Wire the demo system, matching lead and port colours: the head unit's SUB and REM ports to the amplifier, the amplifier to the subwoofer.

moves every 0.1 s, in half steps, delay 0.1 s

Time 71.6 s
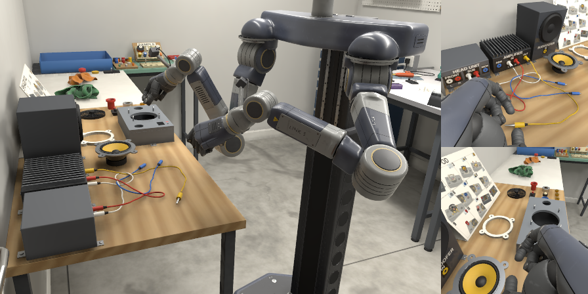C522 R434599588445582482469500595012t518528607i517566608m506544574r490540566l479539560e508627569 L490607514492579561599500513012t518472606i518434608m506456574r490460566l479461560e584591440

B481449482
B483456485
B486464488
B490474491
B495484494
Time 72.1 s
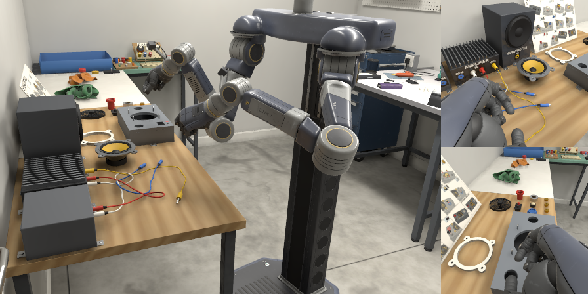C522 R428600622444582485475500597012t518528607i517566608m506544574r490540566l479539560e501627600 L479607545496579561600500507012t518472606i518434608m506456574r490460566l479461560e569591467

B500494495
B510498487
B524498472
B536495458
B540493453
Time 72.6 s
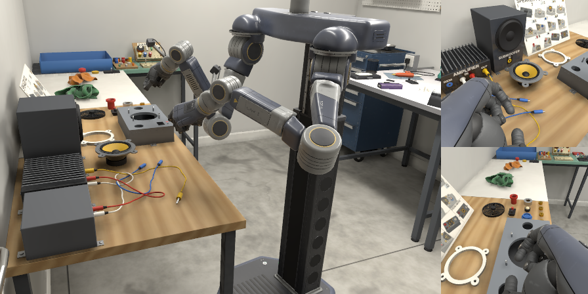C522 R425598630443581489481499598012t518528607i517566608m506544574r490540566l479539560e497627606 L472606550499579562600501501012t518472607i518434608m506456574r490460566l479461560e557591469

B536493456
B526495468
B512498485
hold
hold
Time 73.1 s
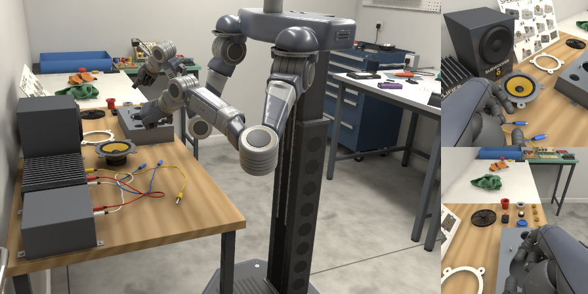C522 R415600641443582496493500600012t518528607i517566608m506544574r490540566l479539560e484627609 L452607556507579561599500489012t518472606i518434608m506456574r490460566l479461560e526591466

hold
hold
hold
hold
hold
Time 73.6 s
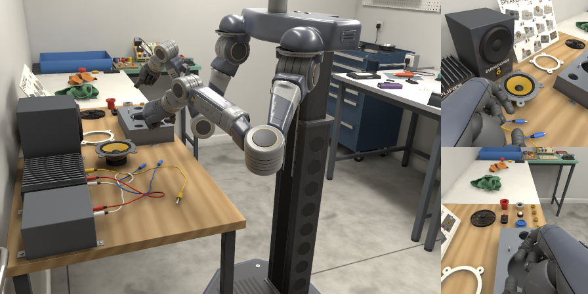C522 R416600641443582496492500600012t518528607i517566608m506544574r490540566l479539560e485627609 L453607556507579561599500489012t518472606i518434608m506456574r490460566l479461560e527591466

hold
hold
E501500
E515502
E542506
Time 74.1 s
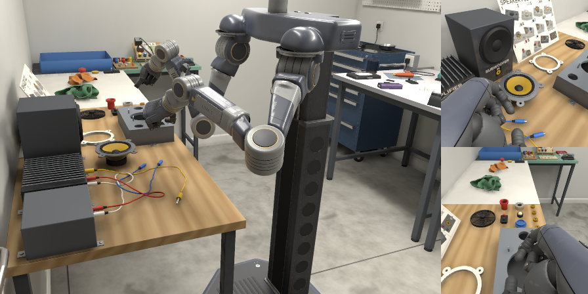C522 R416599641442582496492500600012t518528607i517566608m506544574r490540566l479539560e484627609 L453607556507579561599500489012t518472606i518434608m506456574r490460566l479461560e527591466

E577510
E607514
E626517
E629517
E616516
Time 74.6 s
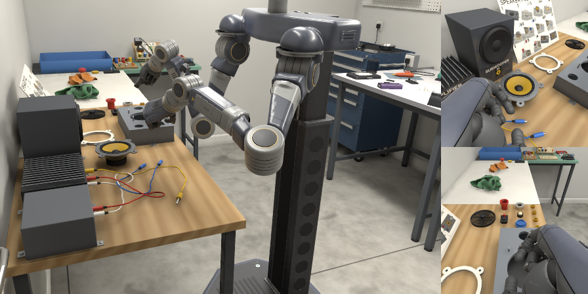C522 R416599641442582496492500600012t518528607i517566608m506544574r490540566l479539560e484627609 L453607556507579561599500489012t518472607i518434608m506456574r490460566l479461560e527591466

E589512
E553507
hold
hold
hold
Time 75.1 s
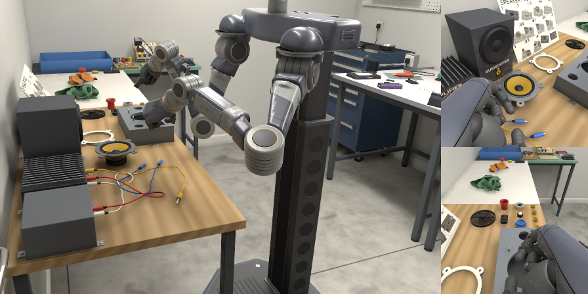C522 R416599641442582496492500600012t518528607i517566608m506544574r490540566l479539560e484627609 L453607556507579561599500489012t518472607i518434608m506456574r490460566l479461560e527591466

hold
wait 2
L498518508500502500500
L491540516502504501500
L486560525
L483572530502502501500e491532524
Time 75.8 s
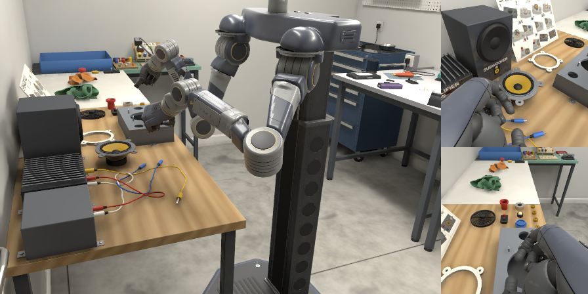C522 R416599641442582496492500600012t518528607i517566608m506544574r490540566l479539560e484627609 L452611558508578562599500488012t518472606i518434608m506456574r490460566l479461560e526594467

L482580532502504499500
L483582530
L485582531500504500500
L487580530502504501500e492528529
L492568527502504501500e493520523
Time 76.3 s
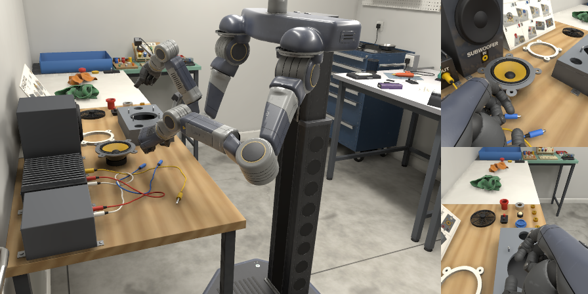C522 R416599641442582496492500600012t518528607i517566608m506544574r490540566l479539560e484627609 L447633566510577562599499484012t518472606i518434608m506456574r490460566l479461560e524603475

L498552520e496516520
L501528511
hold
hold
hold
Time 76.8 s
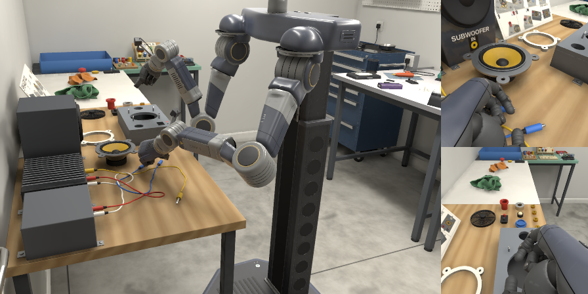C522 R416599641442582496492500600012t518528607i517566608m506544574r490540566l479539560e485627609 L446645570511577563598500482012t518472606i518434608m506456574r490460566l479461560e523607479

hold
hold
L501498498
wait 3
L508508517498500501500
L511520532493500502500
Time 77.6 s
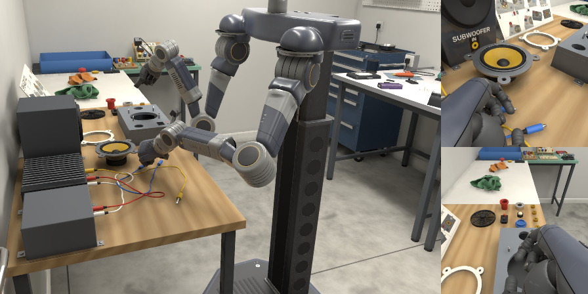C522 R416599641442582496492500600012t518528607i517566608m506544574r490540566l479539560e485627609 L446644570511577563598500483012t518472606i518434608m506456574r490460566l479461560e523607479

L512530539491500502500
L511536534491500502500
L508534523491500502500
L504526509491500502500
L501514502
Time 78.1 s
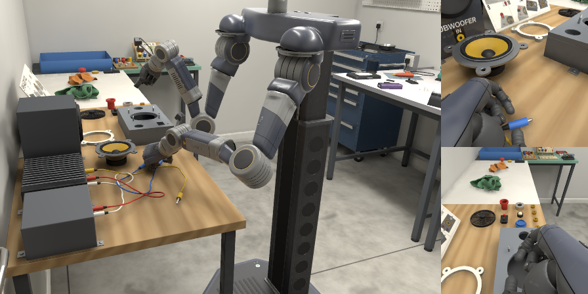C522 R416600641442582496492500600012t518528607i517566608m506544574r490540566l479539560e485627609 L448653578510581557598500482012t518472606i518434608m506456574r490460566l479461560e522611486

L502506501
hold
hold
Lt500496500i500504500
Lt500495500i500505500
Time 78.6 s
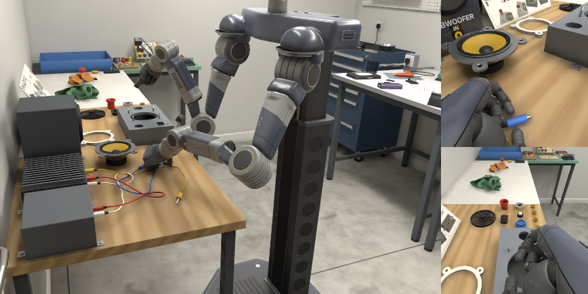C522 R416599641442582496492500600012t518528607i517566608m506544574r490540566l479539560e485627609 L448654578510583555598500482012t518472606i518434608m506456574r490460566l479461560e521612486

L502500499500500500500i500505500
Li501505500
Lt500498500i501505500
L502500501t500498500i501505500
Lt500497500i500505500
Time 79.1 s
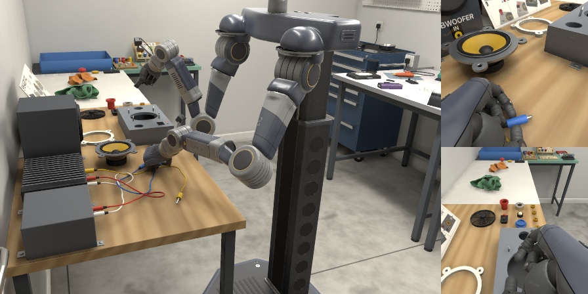C522 R416600641442582496492500600012t518528607i517566608m506544574r490540566l479539560e485627609 L448655578510583555598500482003t518467607i519441608m506457574r490460566l479461560e521612486

Lt500500499i500501500
Lt500497498i500504498m500500499l500500499
Lt501493496i502508495m500500497r500500497l500500497
Lt501491495i502510494l501500497
L502492499t501490495m500500497r500500497
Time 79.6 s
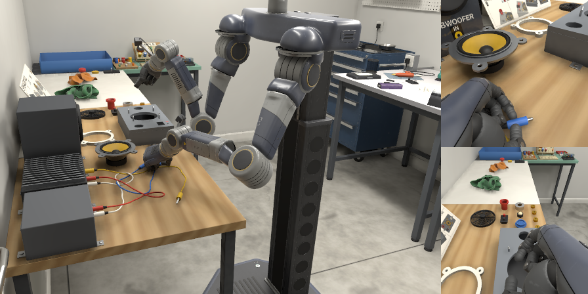C522 R416599641442582496492500600012t518528607i517566608m506544574r490540566l479539560e485627609 L448655578510583555598500482001t518466606i519444608m506457573r490460565l478461558e521612486

L503482497500498500500m500500497r500500497l501499498e496492493
L501470490499490502500t500492496i501509495m500500497r500500497l501500498
L501466482499480502500t500495498i501506497m500500497r500500497l500500498
L500466471501470504500t500496498i501505497m500500497r500500497l500500498
L497466460501464504500m500500497l500500498
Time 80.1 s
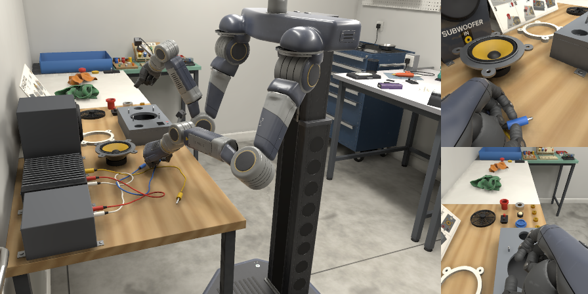C522 R416600641442582496492500600012t518528607i517566608m506544574r490540566l479539560e485627609 L447650576505583555599500490000t518466606i519444608m506456568r490460560l479460555e524613486

L495470451499462504500t500495498i501506497m500500497r500499498l500499498
L494476448497462503500m500499498e541526518
L492482448497462503500t500494497m500499498r500499499l500499499e536524521
L493484446496462505500t501493497i502507496r500499499l500499499e535524525
L493486446496464505500t501494497i501506496m500499499
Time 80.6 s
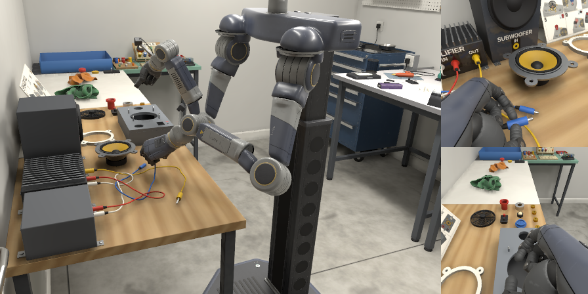C522 R416599641442582496492500600012t518528607i517566608m506544574r490540566l479539560e485627609 L445642563483583552597504525001t518466606i519444609m506456564r490459558l479459552e536621491

L492490448497464503500t501493497i501507496r499499499
L492492448497462503500t500494497r499499499
L493494446497462503500t500495498i501505497
L491494445497462503500e504510522
L488496447497462503500r500499500e496506515
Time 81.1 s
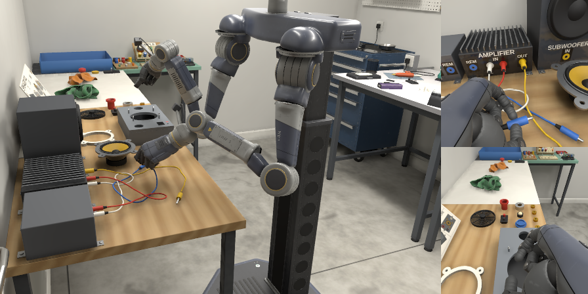C522 R416599641442582496492500600012t518528607i517566608m506544574r490540566l479539560e484627609 L441640547463584540582509557001t518466607i519444608m506455563r490458556l478458551e543627499

L490498449495462503500e488502513
L490498447495462503500m500500501e483500510
L488498447495462503500e476498504
L486500448495462503500e469494499
L486500448496462501500
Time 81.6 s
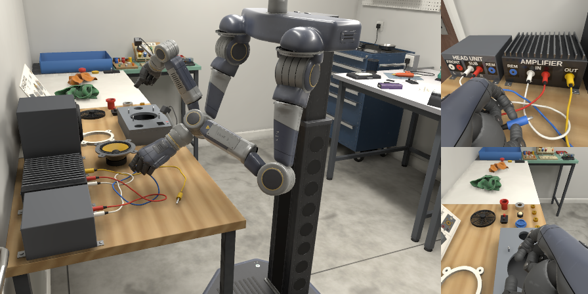C522 R416600641442582496492500600012t518528607i517566608m506544574r490540566l479539560e484627609 L437639532449584521556513582001t518466607i519444608m506455563r490457556l478458551e540628502

L486500446496462501500
L486502448494462500500
L485504450494462500500
L483504449496462501500
L481506449496462501500
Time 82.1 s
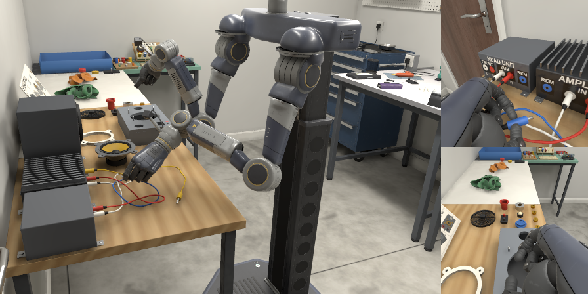C522 R416599641442582496492500600012t518528607i517566608m506544574r490540566l479539560e484627609 L432640517445584498523517596001t518466607i519444608m506455564r490457556l478458551e530625502

L479508450494464498500
L479510450494464498500e444472500
L478512454496462499500
L477512458496462499500
L476512466496462499500
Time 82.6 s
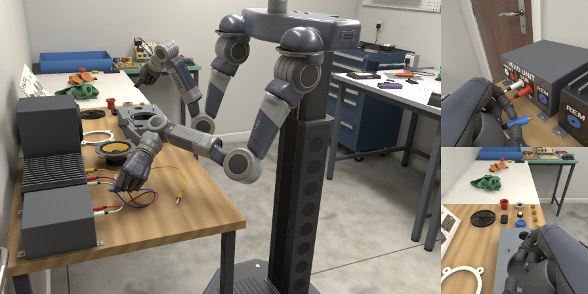C522 R416599641442582496492500600012t518528607i517566608m506544574r490540566l479539560e484627609 L426643502450583476489521597001t518466607i519444608m506455564r490457556l478458551e516618503

L479512477496464499500
L485508487496476499500t501495497
L490506491499490498500t501494497i501506497m500500499
L496504493500496500500t501495498i501505498
hold
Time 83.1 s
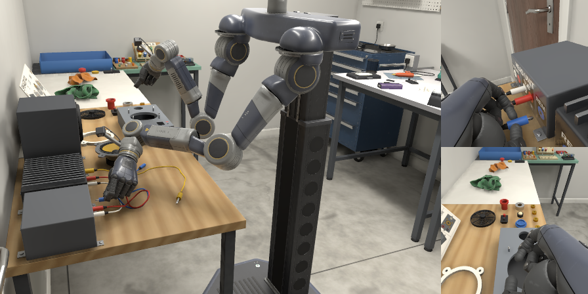C522 R416600641442582496492500600012t518528607i517566608m506544574r490540566l479539560e484627609 L421646496460583461465525590001t518466606i519444608m506455564r490457556l478458551e504611510

hold
Li500505497m500500501
hold
hold
hold
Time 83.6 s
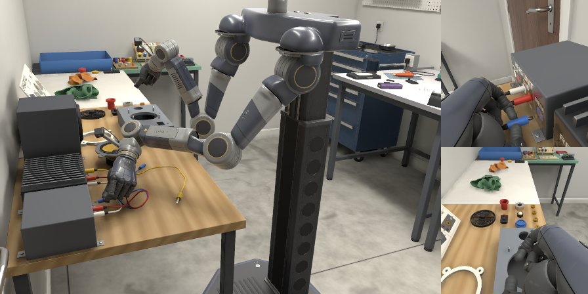C522 R416600641442582496492500600012t518528607i517566608m506544574r490540566l479539560e484627609 L421646495460583461464525590001t518466607i518444609m506455563r490457556l478458551e503611510

L502500499
hold
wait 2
L499498498499504502500
L493496494499506502500
L491496493499504502500
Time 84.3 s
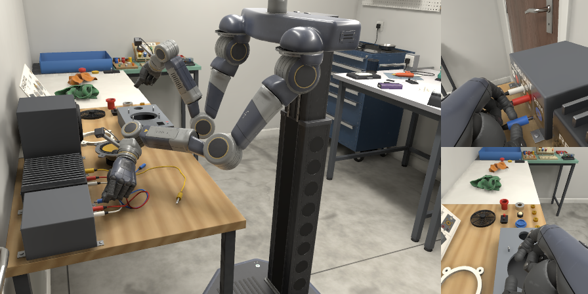C522 R416600641442582496492500600012t518528607i517566608m506544574r490540566l479539560e484627609 L420646495458582462465525590001t518466607i518444609m506455564r490457556l478458551e504611510

L491498493
L491498495
L490498497
L494498498
L499498498t500494497i501506496
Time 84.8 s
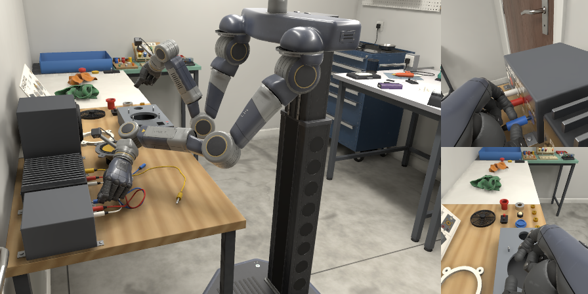C522 R416599641442582496492500600012t518528607i517566608m506544574r490540566l479539560e484627609 L417646494458582462466525591001t518466607i518444609m506455564r490457556l478458551e502610510

Lt500493497i501507496m500500499
Lt501492496i502508495
Lt501491496i502509495
Lt502484490i503515489m500501501r500500501l500500501
L498498499t504475483i505523481
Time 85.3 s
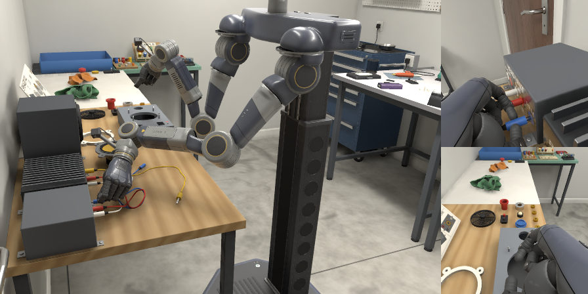C522 R416599641442582496492500600012t518528607i517566608m506544574r490540566l479539560e484627609 L417646493458582462466524591001t517466607i519444609m506455563r490457556l478458551e502610510

L494498498t505471478i506526476m500500501
L490498497t505470478i506527476r500500499l501500499
L487498494m500499499
L483496493
L481496493t506472478i507528474
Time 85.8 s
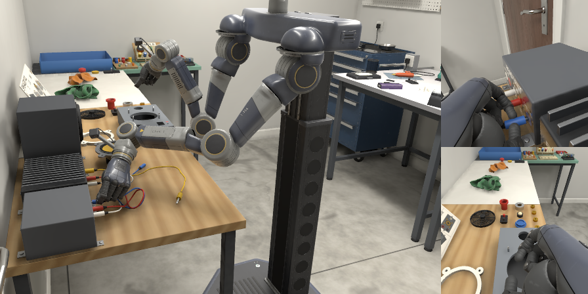C522 R417599641442582496492500600012t518528607i517566608m506544574r490540566l479539560e484627609 L416646493458582462466525591000t516463606i518443609m506455563r490457557l478458551e501609510

L479494492
L476494491
L474494490
L476492491
Lt509474480i507529476
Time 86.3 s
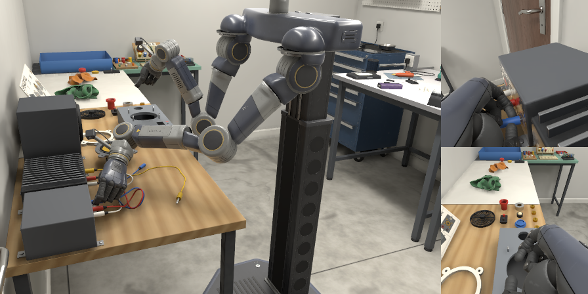C522 R417599641442582496492500600012t518528607i517566608m506544574r490540566l479539560e484627609 L414646492459583462466525591000t512462605i518442608m506455563r490457556l479458551e499607512

hold
hold
L494496498t510475481i507529477
L504498501t508482489i505522485m500501503r500501502l500501501
L506500502t506496499i501507495m500500506r500501504l501502506
L505498504t505506503i500496499m500501509r500501505l501502507
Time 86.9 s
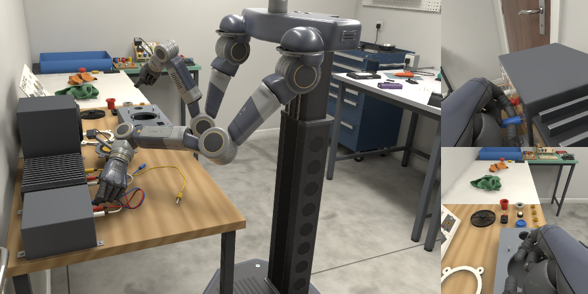C522 R416600641442582496492500600012t518528607i517566608m506544574r490540566l479539560e484627609 L415647492458582462466524591000t513462605i518443609m506455565r490458557l478459552e500608511

L516498509t504507503i499494499m500501504r500501504l500501506
L528500512t503507502i499494500m500500502l500500504
L534504512t501503499m500500502r500500502l500500502
L530504511t500500498i500499500r500500502
L519502507i500501500m500500502r500500502e508504494
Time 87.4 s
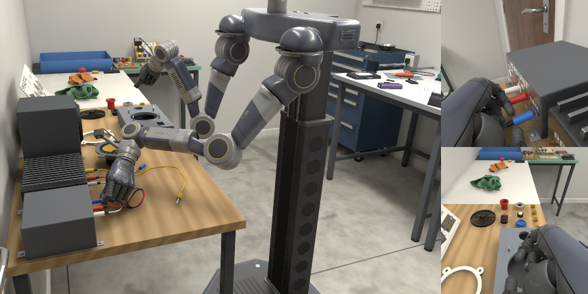C522 R416600641442582496492500600012t518528607i517566608m506544574r490540566l479539560e484627609 L420647495457582462466524591009t518470607i518436608m506456572r490459563l479461560e504612510

L508500502m500500502r500500502
hold
Lt500496500i501504500r500501501
Li501505500
Li501505500
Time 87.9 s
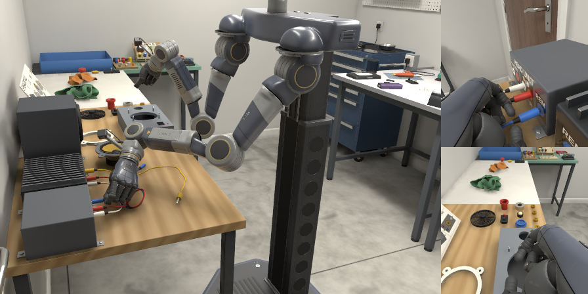C522 R416600641442582496492500600012t518528607i517566608m506544574r490540566l479539560e485627609 L421647496458582462466525591005t518467606i518439608m506456574r490460566l479461560e505612509

Lt500498500i500505500
Lt500498500i500505500
Lt500498500i500505500
Lt500502500i501505499
Lt500500499i500503498
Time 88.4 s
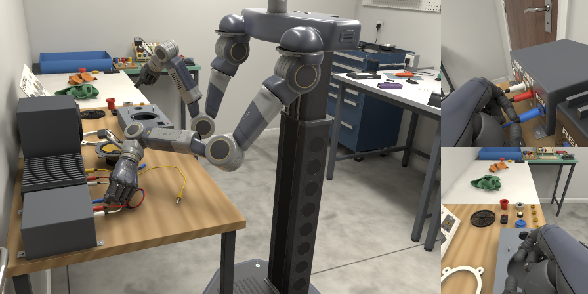C522 R416600641442582496492500600012t518528607i517566608m506544574r490540566l479539560e484627609 L421647496458582462466525591000t518464606i519445609m506456574r490460566l479461560e505612509

Lt500495498i501505497m500500498r500499498l500500498
Lt501491496i502507495m500500497r500500497l501500497
Lm500500497r500500497
Lm500500497r500500497l501499497
Lm500500497r500500497
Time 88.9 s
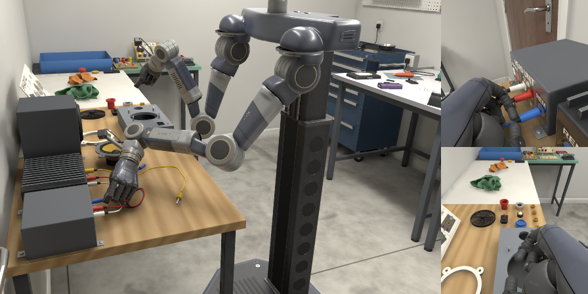C522 R416599641442582496492500600012t518528607i517566608m506544574r490540566l479539560e484627609 L421647496458582462466525591000t518464605i521447608m506456571r490460563l479461557e505612509

Lm500500497r500500497l500500498
Lm500500497r500500497l500500498
Lt501490495i500510494m500500497l500500498
L500498500t502481489i502518487m500500497r500499499l500499498
L498498499t504473480i505525478m500499498r499499499
L494498498t504473480m500499498l500499499
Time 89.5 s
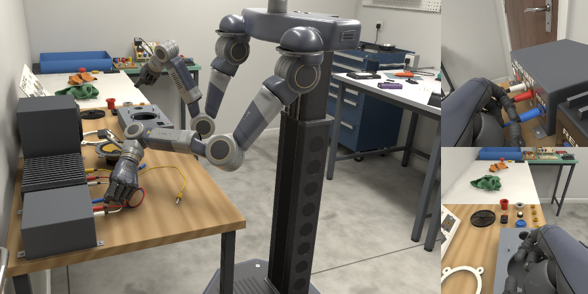C522 R416599641442582496492500600012t518528607i517566608m506544574r490540566l479539560e484627609 L421647496458582462466525591000t518463605i520447607m506456566r490460558l479460553e505612509

L488498497r500499498l500499499
L485498496t504475482m500500499
L483496495i506523481m500500499r500499499l500499499
L477496491t505477483r500499499
L479498492t505475480i506524478
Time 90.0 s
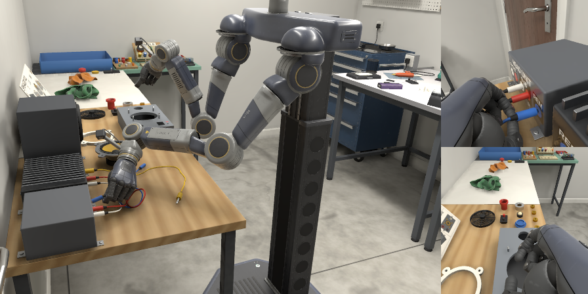C522 R417599641442582496492500600012t518528607i517566608m506544574r490540566l479539560e484627609 L420647495458582462466525591000t517458604i520451606m507455562r490458557l478458551e504611510

L489496495t506474479i507524477r500499499
Lt506473479
Li507525476
hold
hold
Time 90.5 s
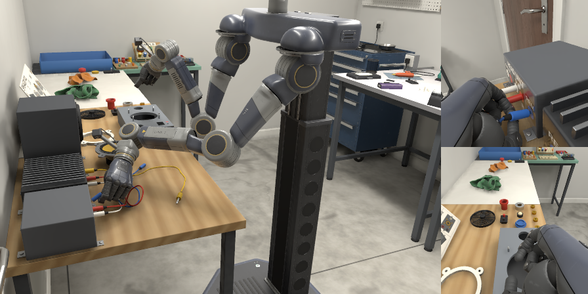C522 R417599641442582496492500600012t518528607i517566608m506544574r490540566l479539560e484627609 L417647495457582462466525591000t516458605i519450607m506455560r490457556l478458551e502610510

L498504493498506501500i507526475
L500506492494510505500
L500506492496510505500t507474478
hold
hold
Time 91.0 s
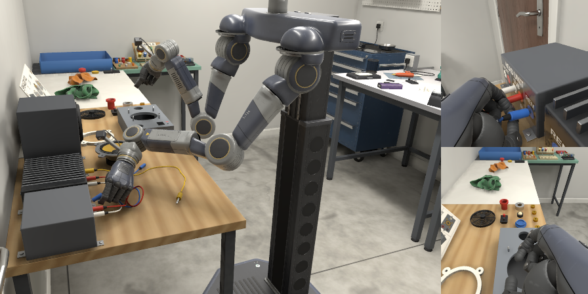C522 R416599641442582496492500600012t518528607i517566608m506544574r490540566l479539560e484627609 L417648495453580462471526592000t516457605i519450608m506455560r490457556l478458551e505612509

L501500498
hold
L501500498
hold
hold
hold
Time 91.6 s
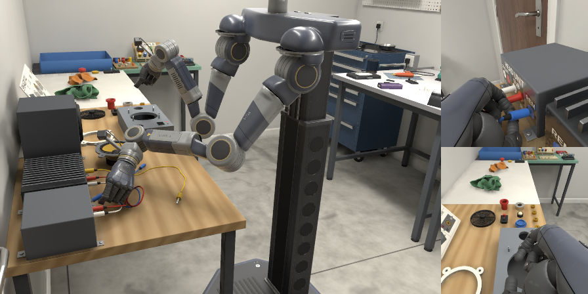C522 R416599641442582496492500600012t518528607i517566608m506544574r490540566l479539560e484627609 L418648495453580463471526592000t516457605i519450608m506455561r490457556l478458551e505613509

hold
hold
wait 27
L500504494497504503500
L498508491494510505500
L500510492494512505500
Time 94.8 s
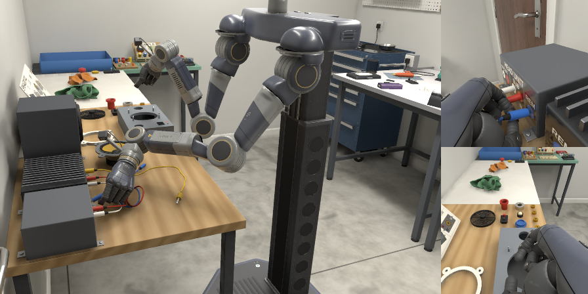C522 R416599641442582496492500600012t518528607i517566608m506544574r490540566l479539560e484627609 L417648494451578462473527592000t516457605i519450608m506455561r490457556l478458551e506613508

L500510492494510505500
L498510491494510507500
L498508491494512507500
L498508491494512505500
L498508491494510505500
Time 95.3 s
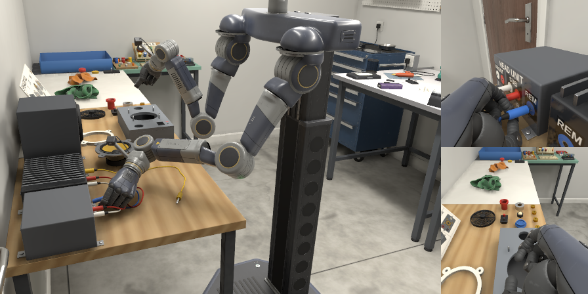C522 R416599641442582496492500600012t518528607i517566608m506544574r490540566l479539560e484627609 L417650493443574464481531593000t516457605i519450608m506455561r490457556l478458551e512616506

L498506493495506503500
hold
hold
L498502493
hold
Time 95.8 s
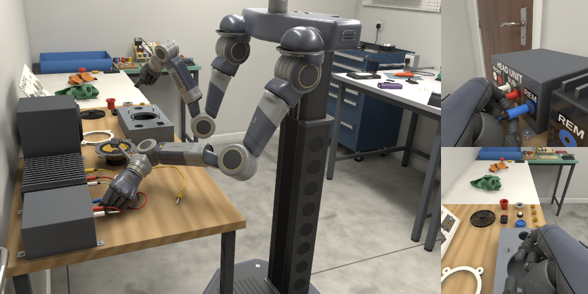C522 R416599641442582496492500600012t518528607i517566608m506544574r490540566l479539560e484627609 L417651493440571464484534593000t516457605i519450608m506455561r490457556l478458551e514617505

hold
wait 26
L500504494501500488500
L500506492501498475500
L500508492499498468500
L500508492499498468500
